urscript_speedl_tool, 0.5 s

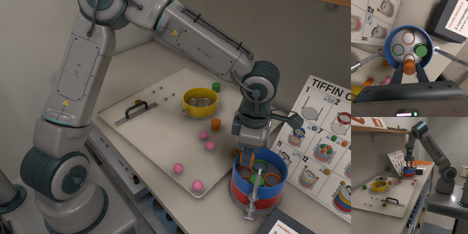R 158 526 460, 0 100 0, -33 0 -94, 34. Base. Camera 668, -3 64 77, 100 5 0

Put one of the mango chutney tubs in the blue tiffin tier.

speedl(in_tool([-0.001, -0.001, 0.069, 0.00, 0.00, 0.02]), a=5)
rq_move(179)
set_base([0.000, 0.000, 0.000])
